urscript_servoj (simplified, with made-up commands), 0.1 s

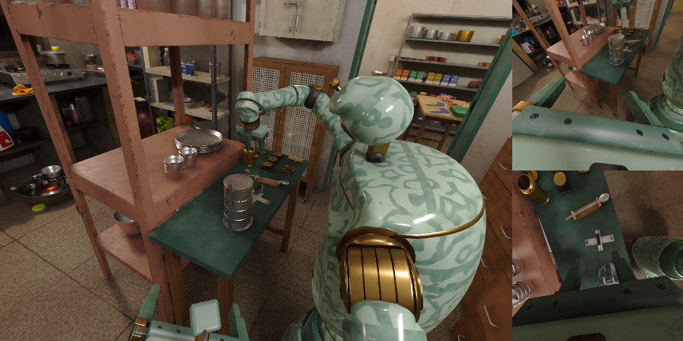R joints 134 50 -113 108 -127 133 108, 456 -318 273, -8 -34 -94, -97 25 -1, 51. L joints -7 54 62 126 -87 106 -90, 337 353 339, 45 -80 -39, -87 -31 -38, 110. Torso joints 265. Base. Camera 212 531 689, 23 -83 -50, -95 -30 6
right: servoj([2.3354, 0.8660, -1.9791, 1.8851, -2.2137, 2.3258, 1.8859])
right: rq_move(138)
left: servoj([-0.1158, 0.9390, 1.0760, 2.2027, -1.5122, 1.8579, -1.5744])
left: rq_move(0)
set_torso([0.265])
set_base([0.000, 0.000, 0.0000])

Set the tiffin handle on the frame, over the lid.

right: servoj([2.2482, 0.9711, -1.9975, 1.9388, -2.2720, 2.2313, 1.9303])
set_base([0.000, 0.000, -0.0002])
